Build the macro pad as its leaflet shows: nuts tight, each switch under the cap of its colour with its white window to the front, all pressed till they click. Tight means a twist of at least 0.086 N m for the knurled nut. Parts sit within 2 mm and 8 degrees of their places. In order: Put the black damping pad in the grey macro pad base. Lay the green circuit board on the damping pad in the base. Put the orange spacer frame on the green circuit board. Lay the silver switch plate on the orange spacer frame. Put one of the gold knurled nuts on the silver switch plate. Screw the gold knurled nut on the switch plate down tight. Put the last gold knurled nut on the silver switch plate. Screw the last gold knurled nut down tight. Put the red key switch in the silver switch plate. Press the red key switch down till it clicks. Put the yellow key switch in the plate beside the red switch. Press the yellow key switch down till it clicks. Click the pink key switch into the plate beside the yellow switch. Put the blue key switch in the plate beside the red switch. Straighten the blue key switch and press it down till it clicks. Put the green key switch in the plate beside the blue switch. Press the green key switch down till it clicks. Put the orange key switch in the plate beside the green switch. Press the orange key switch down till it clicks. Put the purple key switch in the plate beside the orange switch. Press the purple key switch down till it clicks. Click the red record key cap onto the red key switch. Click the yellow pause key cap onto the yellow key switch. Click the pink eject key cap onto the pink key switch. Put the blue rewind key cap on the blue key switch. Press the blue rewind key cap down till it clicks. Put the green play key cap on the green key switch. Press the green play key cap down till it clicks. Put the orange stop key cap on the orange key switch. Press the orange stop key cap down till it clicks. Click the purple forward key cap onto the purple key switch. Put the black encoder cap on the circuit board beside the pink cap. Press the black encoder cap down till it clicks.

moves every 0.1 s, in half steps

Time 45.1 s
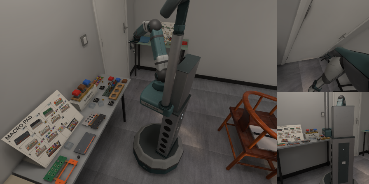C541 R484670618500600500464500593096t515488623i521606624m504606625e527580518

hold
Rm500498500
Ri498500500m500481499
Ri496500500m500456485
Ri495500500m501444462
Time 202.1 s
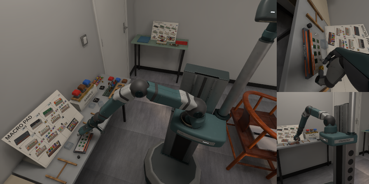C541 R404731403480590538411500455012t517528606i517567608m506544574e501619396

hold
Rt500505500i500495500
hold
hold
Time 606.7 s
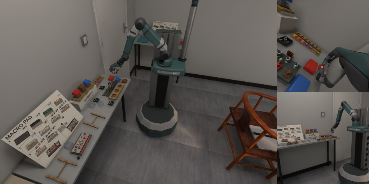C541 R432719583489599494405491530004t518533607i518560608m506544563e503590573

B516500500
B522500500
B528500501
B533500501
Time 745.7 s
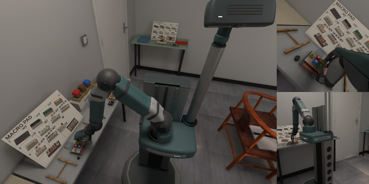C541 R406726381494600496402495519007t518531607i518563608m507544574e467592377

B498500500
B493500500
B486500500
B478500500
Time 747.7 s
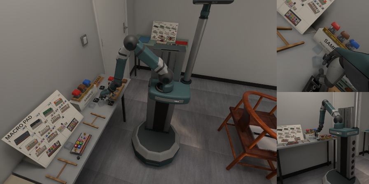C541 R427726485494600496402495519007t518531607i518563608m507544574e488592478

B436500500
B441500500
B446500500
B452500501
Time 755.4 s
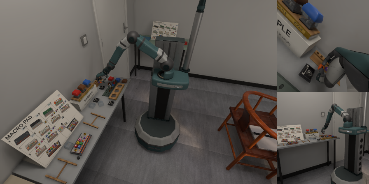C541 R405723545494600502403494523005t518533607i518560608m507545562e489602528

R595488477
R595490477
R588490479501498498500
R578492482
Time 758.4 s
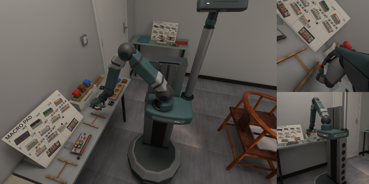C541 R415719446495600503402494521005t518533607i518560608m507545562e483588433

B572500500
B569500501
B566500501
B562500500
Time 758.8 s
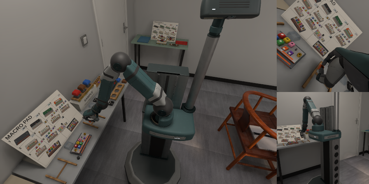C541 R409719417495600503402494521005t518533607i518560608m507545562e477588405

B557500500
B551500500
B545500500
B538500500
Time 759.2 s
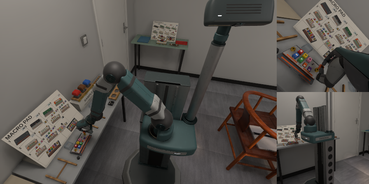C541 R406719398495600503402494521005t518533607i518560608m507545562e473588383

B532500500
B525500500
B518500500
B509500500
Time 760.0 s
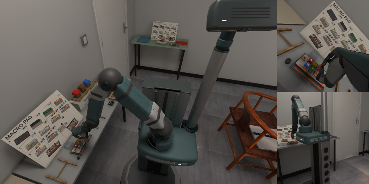C541 R403719384495600503402494521005t518533607i518560608m507545562e471588372

R501518506
R501534511
R503542513503500500500
R501536511
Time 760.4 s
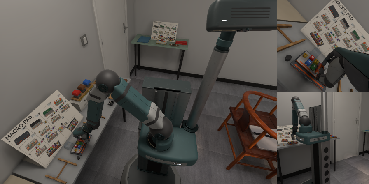C541 R403725386495600504402495521005t518533607i518560608m507545562e467592373

R502522507
hold
hold
hold
hold
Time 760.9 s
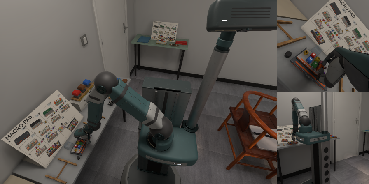C541 R403728387495600504402494521005t518533607i518560608m507545562e465594374

hold
R500500500
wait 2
R499506502
R500510503
R500508503
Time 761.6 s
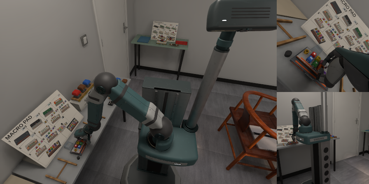C541 R403729387495600504402494521005t518533607i518560608m507545562e465595375

R500502500
hold
hold
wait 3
Rt500504498i501497498
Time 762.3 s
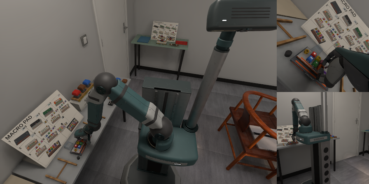C541 R403729387495600504402494521005t518533607i518560608m507545562e464595375

Rt500501500i500499500
Rt500498500i500502500
Rt500497500
Rt500498500
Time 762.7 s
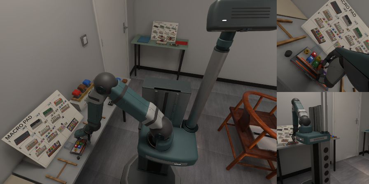C541 R403729387495600504402494521007t518531607i518560607m507545562e464595375

hold
R503498500i499502501
R508492499i499503501
R515490497
R521494497i500501500m500499504
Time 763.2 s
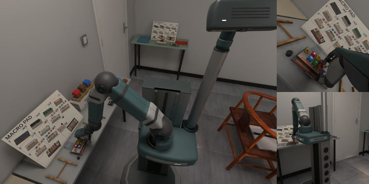C541 R405728387495600504402494521009t518530607i518563608m507545562e466594374

R518498497498500499500m500499506
Rm500500507
Rm500500506
R500500500500500500500m500500505
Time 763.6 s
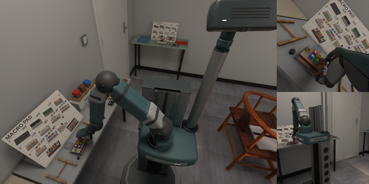C541 R407728386496600504402495522008t518530607i518563608m507544569e466593374

Rm499499504
hold
Rm500500502
Rm500500501
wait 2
R500504500
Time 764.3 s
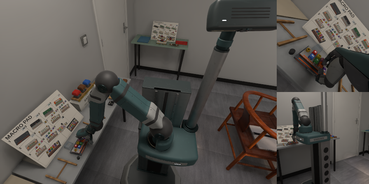C541 R407728386496600504402495522008t518530607i518563608m506543574e466593374

R500508500
R500512500
R500512500
hold
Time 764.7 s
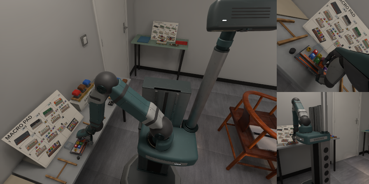C541 R407729386495600504403494522008t518530607i518563607m506543574e465594375

hold
hold
R513492497i499501502
R522478495
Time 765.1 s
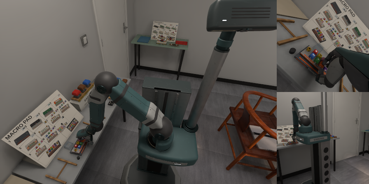C541 R407729386495600504403494522008t518530607i518563607m506543574e466594374

R535478493
R538488492
R525496495i500499499
R510500498
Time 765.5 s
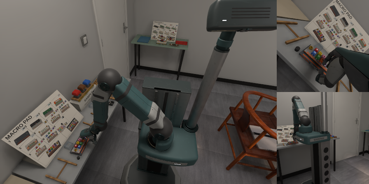C541 R414726385495600504403495522008t518530607i518564608m506543574e469590374

hold
hold
hold
B499500500
B494500500
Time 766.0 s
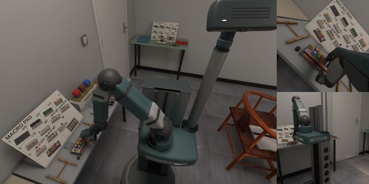C541 R415726385496600504403495522008t518530607i518563608m506543574e469590374

B487500500
B479500500
B472500501
B465500501
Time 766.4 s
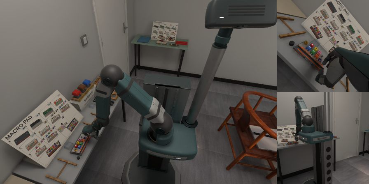C541 R416726394496600504402495521008t518530607i518563608m506543574e471590381

B458500501
B453500501
B447500501
B442500501
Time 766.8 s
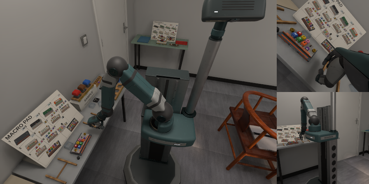C541 R420726414496600504402495521008t518530607i518563608m506543574e475590400

B437500501
B434500502
B430500502
B427500502
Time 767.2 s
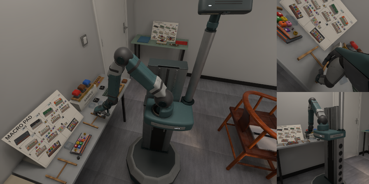C541 R425726440496600504402495521008t518530607i518563608m506543574e480590426

B425500502
B424500502
B424500502
B424500502
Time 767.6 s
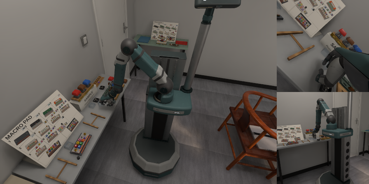C541 R431726471496600504402495520008t518530607i518563608m506543574e485590457

B425500502
B426500502
B429500501
B432500501
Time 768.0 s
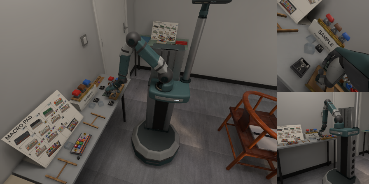C541 R436726500496600504402495520008t518530607i518563608m506543574e491590487

B436500501
B440500502
B444500502
B450500501
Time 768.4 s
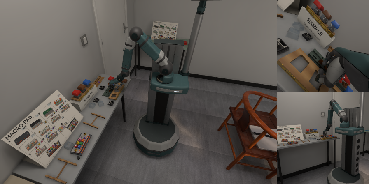C541 R441726524495600504402495520008t518530607i518563608m506543574e495590511

B456500501
B463500501
B469500501
B476500500
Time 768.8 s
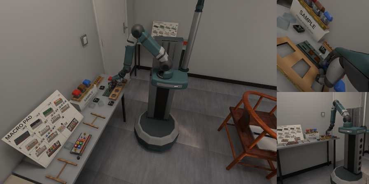C541 R443726537495600504402495519008t518530607i518563608m506543574e498590527

B483500500
B491500500
hold
hold
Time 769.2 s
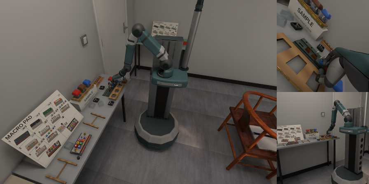C541 R444726541495600504402495519008t518530607i518563608m506543574e499590532

hold
hold
hold
hold
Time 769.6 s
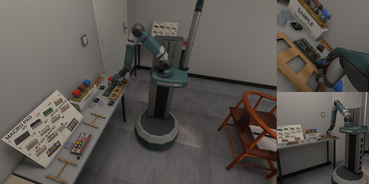C541 R444726541495600504402495519008t518530607i518563608m506543574e499590532

R495482503
R482468509500502500500
R458472522500504500500
R433486533500506500500
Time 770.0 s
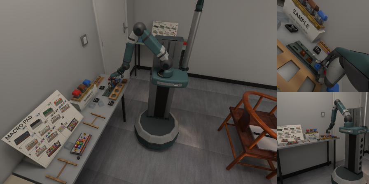C541 R438721544495600504402495521008t518530607i518563608m506543574e501588532

R416496542498506499500
R410498545500506500500
R409498546499506502500
R409500546499506502500
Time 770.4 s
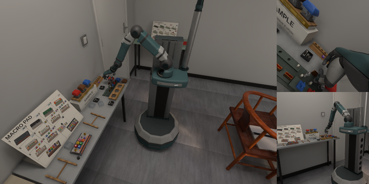C541 R422721552496600503403495525008t518530607i518563608m506543574e496594535

R409500546499506502500
R411500548
R411502548500504503500
R416508544500504503500
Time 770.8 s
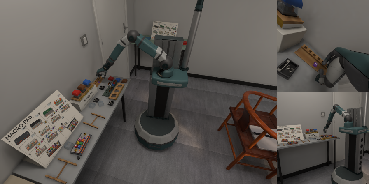C541 R400721563496600502404495528008t518530607i518563608m506543574e489604539

R437528531
R463546519
R485550508
R497542503499502502500
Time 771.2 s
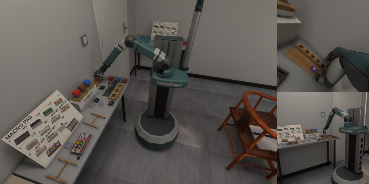C541 R393730566496600503404495529008t518530607i518563608m506543574e483615541

R502524501
hold
hold
hold
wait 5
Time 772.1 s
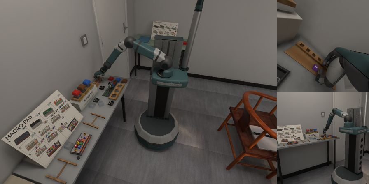C541 R393732566495600502405495530008t518530607i518563608m506543574e483617542

R497510487500498500500
R495520478
R496526483
R498522493499500502500
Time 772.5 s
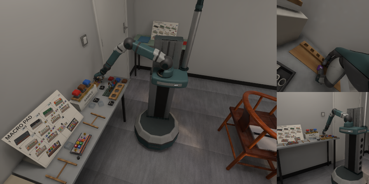C541 R393736564495600502404495529008t518530607i518563608m506543574e481619541

R500514497
R500504497500500500500
hold
hold
Ri500501501
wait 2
Rt499505500i500496501
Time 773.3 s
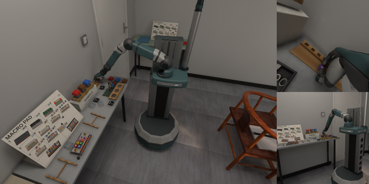C541 R393736563495600501405494529007t518530607i518563607m506543574e481620541

hold
Ri501495500
Rt500499499i500499499
Rt501501498i501497498m500500499
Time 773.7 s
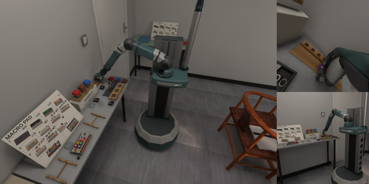C541 R393736563495600501405494529004t517533607i518560608m506543574e481620541

Rt501504497i501494497m500500497
Rt501507497i501493497
Rm500500497
R502496501m500500497
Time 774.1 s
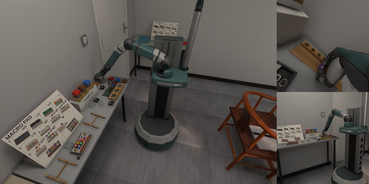C541 R393736563495600501404494529004t518532606i518560608m506543571e481620541

R502486501m500500497
R500468500m500500497
R501454498t500508496m500500497
R500450500
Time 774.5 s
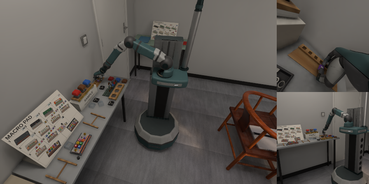C541 R393729563495600502404495529004t518532607i518560608m506544567e482616540

R500458500m500500497
R500474500
R500488500
Rt501508496m500501498
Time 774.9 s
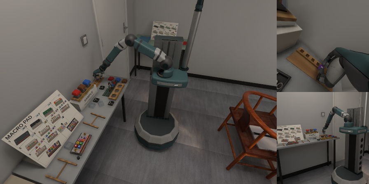C541 R393725563495600501404495529004t517532607i518560608m506544564e484612540

hold
hold
hold
R522496492
